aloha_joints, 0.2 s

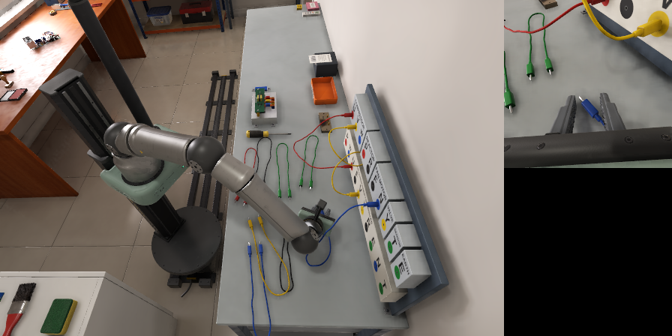R joints -4 70 -4 62 64 71 52, 689 204 833, -6 82 -58, 100 8 0, 33. Torso joints 532. Base. Camera 809 -284 1710, -39 48 -79, 84 53 -10
[-0.067, 1.229, -0.066, 1.075, 1.125, 1.234, 0.905, 0.30, 0.532, 0.000, 0.000, 0.000]

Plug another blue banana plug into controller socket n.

[-0.069, 1.235, -0.064, 1.069, 1.127, 1.229, 0.906, 0.30, 0.532, 0.000, 0.000, 0.000]
